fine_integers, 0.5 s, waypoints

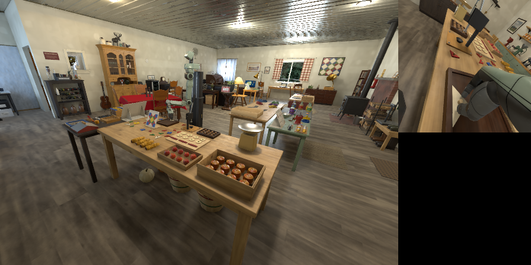R 441 -54 52, 0 0 -100, 49 87 0, 8, tips 19 36 149, 21 75 150, 8 52 83, -13 50 73. Base. Camera 2020 1599 756, -75 -53 -38, -59 81 3
44063,-5400,5175,7940,30362,-61,820,1855,3634,14888,2078,7513,15025,837,5214,8310,-1323,4959,7313,0,0,0

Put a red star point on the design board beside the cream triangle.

43965,-10929,8580,11777,29044,-67,956,1957,3531,14890,2047,7604,15030,840,5186,8854,-1324,4867,7862,0,0,1
